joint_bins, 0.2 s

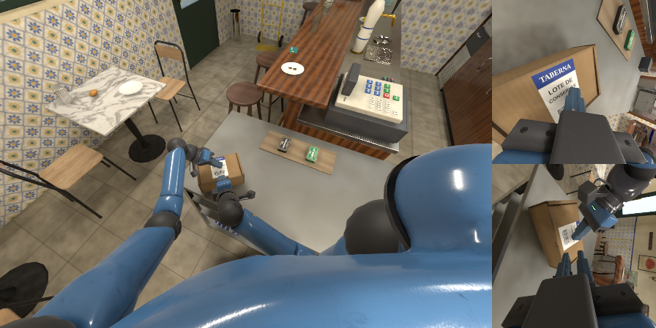R joints -44 -12 125 -38 -71 -46, 459 -32 185, 83 -1 -56, 56 -1 83, 15. L joints -12 31 63 41 -90 -15, 588 -40 109, -9 -66 -75, -44 -65 62, 0. Torso joints 801. Base. Head -17 57. Camera 99 -21 834, 53 -16 -83, -30 -95 0

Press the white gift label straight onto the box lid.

127 128 128 128 127 128 41 126 110 155 128 122 136 1 128 128 128 128 128 128
